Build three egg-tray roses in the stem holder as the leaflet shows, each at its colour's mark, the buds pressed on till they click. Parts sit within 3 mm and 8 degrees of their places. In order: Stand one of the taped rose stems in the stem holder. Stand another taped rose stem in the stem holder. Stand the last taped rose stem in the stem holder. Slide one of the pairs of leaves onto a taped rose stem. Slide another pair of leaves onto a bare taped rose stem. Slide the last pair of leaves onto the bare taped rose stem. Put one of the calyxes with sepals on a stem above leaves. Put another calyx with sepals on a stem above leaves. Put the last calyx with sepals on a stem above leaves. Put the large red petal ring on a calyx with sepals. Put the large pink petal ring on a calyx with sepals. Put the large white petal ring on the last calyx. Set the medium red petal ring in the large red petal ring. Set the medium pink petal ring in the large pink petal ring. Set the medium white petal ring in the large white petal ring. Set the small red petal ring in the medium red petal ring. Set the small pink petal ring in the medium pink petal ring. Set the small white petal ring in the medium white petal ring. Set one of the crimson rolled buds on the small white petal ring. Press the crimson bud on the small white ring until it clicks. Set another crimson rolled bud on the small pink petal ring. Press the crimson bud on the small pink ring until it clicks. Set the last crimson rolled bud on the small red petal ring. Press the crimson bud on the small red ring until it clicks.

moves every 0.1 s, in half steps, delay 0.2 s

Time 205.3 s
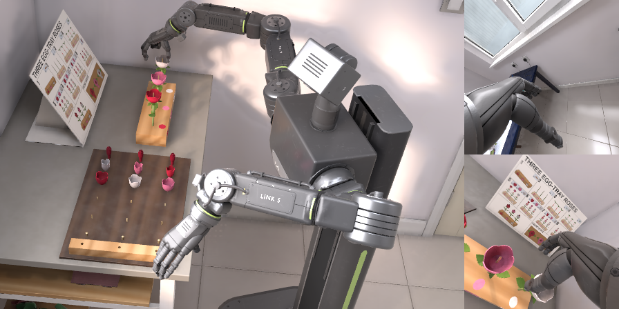C540 R464798715500600500400500510060t513503605i520575605m505576606r492534555l482532550e558751692 L496763471500600500580500560081t513510603i518411604m503410605r489410602l476412586e585710456

R463498363498470500500
R463498363498470500500
R463498363498470500500
R463502363498470500500
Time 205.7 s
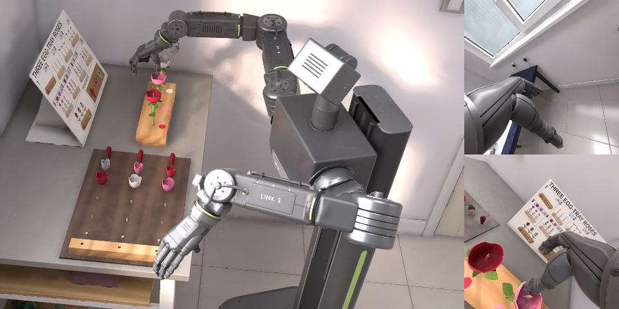C540 R457798693500600500400500493060t513503605i520575606m505576606r492534555l482532550e555751692 L496763471500600500580500560081t513510603i518411604m503410605r489410602l476412586e585710456

R464510365498470500500
R464520367498470500500
R465532369500470500500
R466544373500470500500
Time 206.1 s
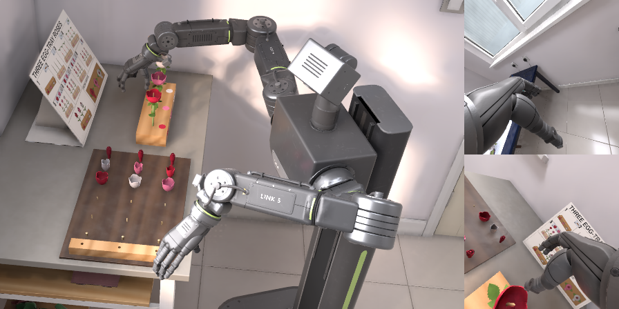C540 R450799671500600500403500476060t513503605i520575606m505576606r492534555l482532550e547753691 L496763470500600500580500560081t513510603i518411604m503410605r489410602l476412586e585710456

R467554376500470500500
R468562380498470500500
R468568382499470502500
R470570382499470502500
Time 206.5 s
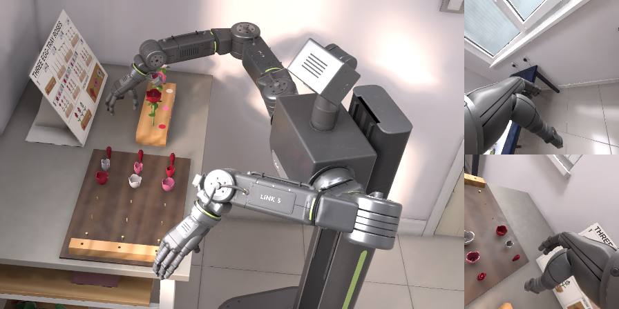C540 R444807650501600500408501460060t513503605i520575606m505576606r492534555l482532550e535758689 L496763470500600500580500560081t513510603i518411604m503410605r489410602l476412586e585710456

R471570384500470502500e420538454
R469570384500470500500
R470566388500472502500
R475558401500476502500
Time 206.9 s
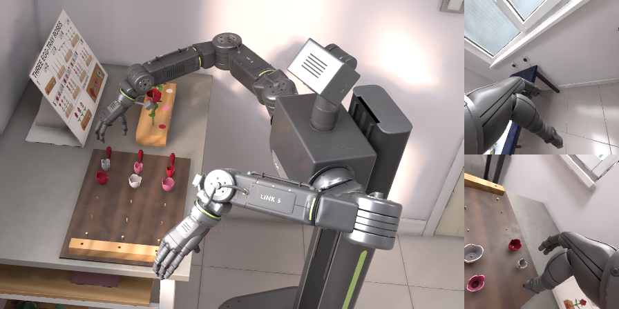C540 R438819631500600500417500445060t513503605i520575606m505576606r492534555l482532550e522765683 L496763470500600500580500560081t513510603i518411604m503410605r489410602l476412586e585710456

R480546422499480502500
R490528451
hold
R500504494
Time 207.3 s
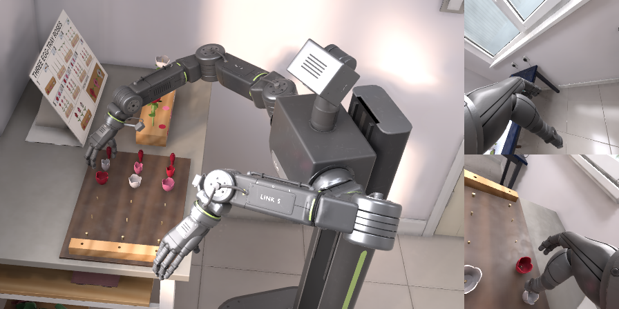C540 R433828615500600500425500434060t513503605i520575606m505576606r492534555l482532550e511770674 L496763470500600500580500560081t513510603i518411604m503410605r489410602l476412586e585710456

R502500500500500500500
hold
hold
hold
R502516500t500504500i499496500m500495500
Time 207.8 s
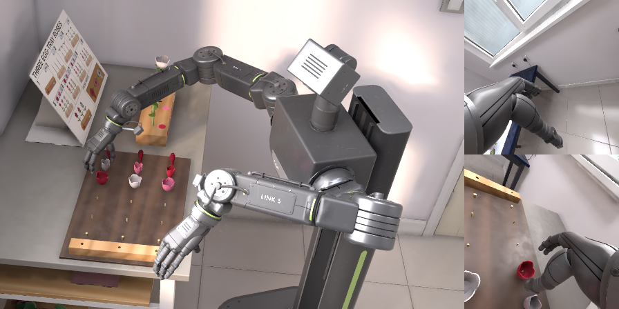C540 R433830613500600500426500433060t513503605i520575606m505576606r492534555l482532550e509772672 L496763470500600500580500560081t513510603i518411604m503410605r489410602l476412586e585710456

R502534501500498500500
R502548501i500496500m500495500
R500548502t500503500i500496500m500496500
R500544502t500503500
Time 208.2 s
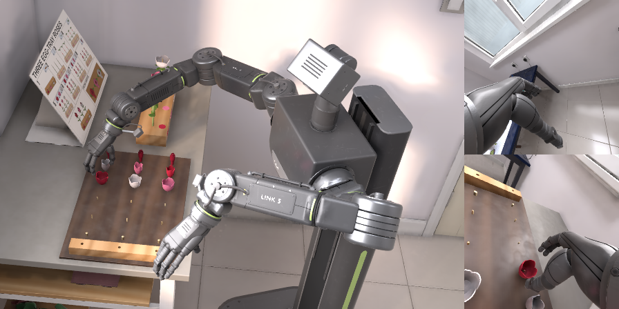C540 R433833613500600500426500432053t513506605i520572605m505572606r492534555l482532550e509773672 L496763470500600500580500560081t513510603i518411604m503410605r489410602l476412586e585710456

R502534500t500503500
R504522499i500499500m500498500
Rt500507499i500496499m500496499r500500498l500501498
Rt499500500i500499500m500500499r499500500l500501500
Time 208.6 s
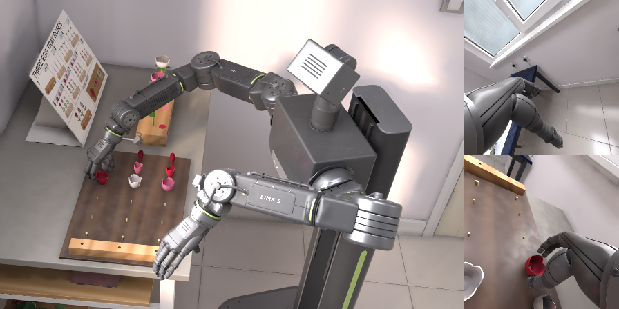C540 R433840614501600500427500432047t513509605i520568606m505568606r492534555l482532550e508776670 L496763470500600500580500560081t513510603i518411604m503410605r489410602l476412586e585710456

Rt499500500i500501500m500502500r500500501l500500501
Rt500498500l500500501
hold
Rt500505500i500495500m500495500
R500498500
Rt500505500i500495500m500495500
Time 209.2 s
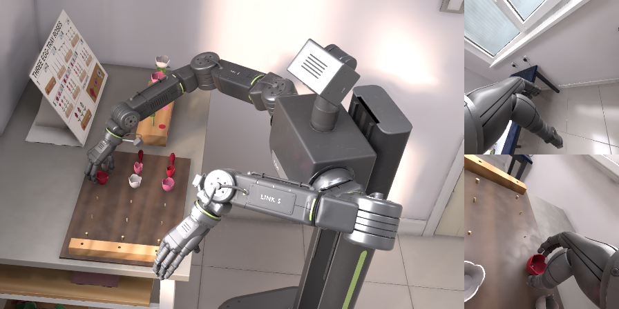C540 R433841614500600500427500432045t513510604i520568605m505569605r492534556l482533550e508776670 L496763470500600500580500560081t513510603i518411604m503410605r489410602l476412586e585710456

Rt500505500i500495500m500495500
Rt500504500i500495500m500495500
Rt500504500i500495500m500495500
Rt500501500i500499500m500499500
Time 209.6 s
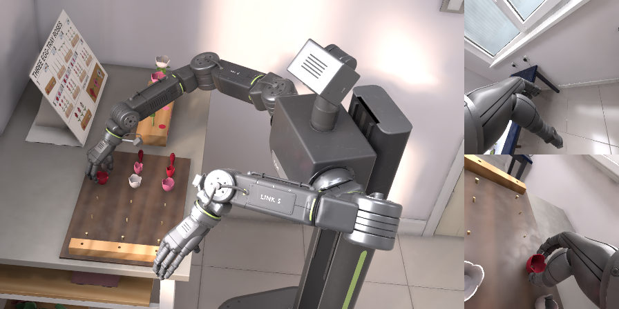C540 R432841614500600500427500432034t513516605i520562605m505562605r492534556l482533550e508776670 L496763470500600500580500560081t513510603i518411604m503410605r489410602l476412586e585710456

Rt500507499i500498499m500498499r500500499l500500499
Rt501509498i500497499m500497499r500500497l500500498
Rt501510498i499495499m500496499l501500498
R502490500m500495499l501500498
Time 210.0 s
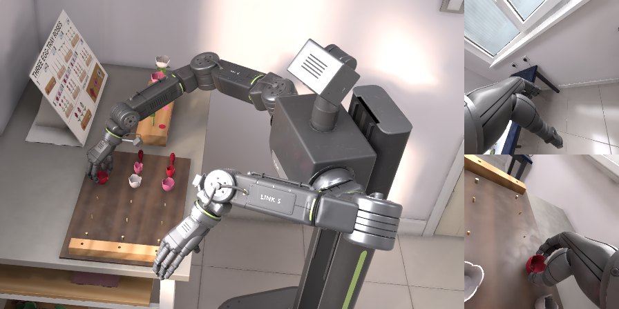C540 R432841614500600500427500432031t513516605i520560605m505560606r492534556l482533550e508776670 L496763470500600500580500560081t513510603i518411604m503410605r489410602l476412586e585710456

R502474500t500508499r500500498l501500498
R502458501r500500498l500500498
R506444507
R514432523r500500498l500500498
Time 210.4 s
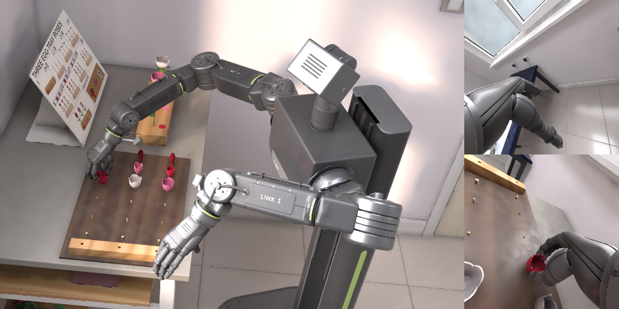C540 R433840614500600500427500432030t513518604i520560605m505560606r492534553l483533547e508776670 L496763470500600500580500560081t513510603i518411604m503410605r489410602l476412586e585710456

R527422549
R538414571
R547412587r499501499l500501499
R550412593
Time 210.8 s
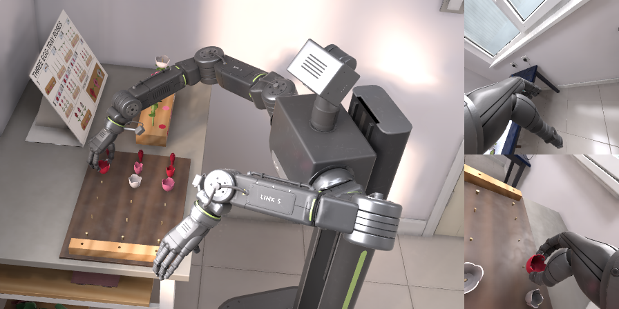C540 R434830617500600500427500432030t513517605i520559605m505560605r492534550l482533545e511772674 L496763470500600500580500560081t513510603i518411604m503410605r489410602l476412586e585710456

R551412594
R551412594
R551412594r500501499
R551412594
